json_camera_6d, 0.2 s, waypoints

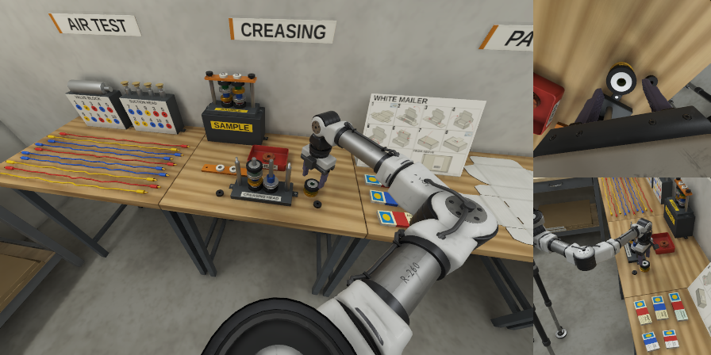R 170 4 744, 0 70 71, 60 57 -56, 68. Base. Head 8 45. Camera 1458, 0 -71 -71
{"arm": {"position": [0.170, 0.004, 0.744], "rotation": [0.798, -0.430, 0.423, 0.603, 0.565, -0.563], "gripper": 0.068}, "base": [0.000, 0.000, 0.000], "head": [0.138, 0.785]}

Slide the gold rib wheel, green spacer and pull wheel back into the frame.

{"arm": {"position": [0.172, 0.005, 0.749], "rotation": [0.808, -0.415, 0.418, 0.589, 0.576, -0.567], "gripper": 0.068}, "base": [0.000, 0.000, 0.000], "head": [0.139, 0.785]}
